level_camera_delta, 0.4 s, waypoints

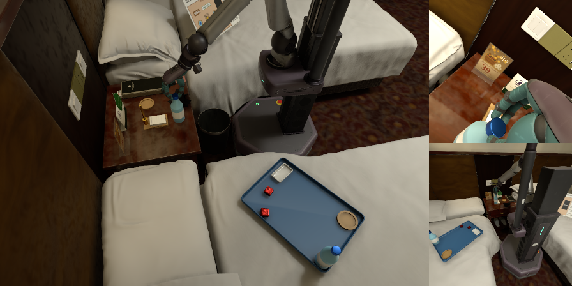R -177 774 823, -2 100 -7, -96 -4 -28, 20, tips 15 27 124, 24 61 125, 6 62 125, -10 43 56, -22 42 51. Base. Camera 1546, -1 80 59, 100 1 0

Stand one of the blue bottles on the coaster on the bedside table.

R406507580501522501485t502516495i498491497m500493497r500500500l500500500
